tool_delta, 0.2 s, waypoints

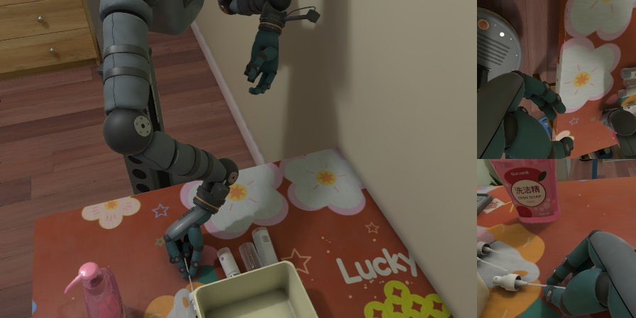R -105 797 425, 13 72 -68, -99 2 -17, 0, tips 15 38 124, 16 52 126, 6 44 66, -10 41 58, -22 41 53. L 40 604 824, -48 14 -87, -19 -98 -5, 30, tips 15 -25 124, 23 -69 125, 6 -69 125, -10 -40 66, -21 -39 60. Camera 1490, 0 73 69, 100 0 0

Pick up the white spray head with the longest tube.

R494502495500500500501t501502499i501498500m500500501r500500500l501500500 L500500500500500500499t500500500i500500501m500500500r500500500l500500500
